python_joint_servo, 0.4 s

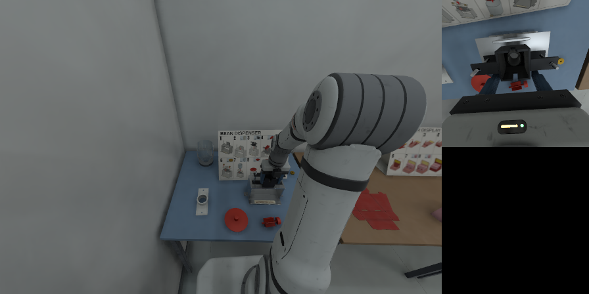R joints 16 13 126 0 40 -12, 443 -111 159, 1 -1 -100, -7 -100 1, 69. Torso joints 465. Base. Camera 9 146 728, 78 -4 -63, -5 -100 0
arm.servo_j([0.281, 0.222, 2.205, -0.006, 0.704, -0.206])
arm.gripper.move(0.069)
torso.move(0.465)
base.move(0.000, 0.000, 0.000)

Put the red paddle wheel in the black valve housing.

arm.servo_j([0.337, 0.126, 2.227, -0.017, 0.801, -0.549])
arm.gripper.move(0.048)
base.move(0.000, 0.000, -0.001)
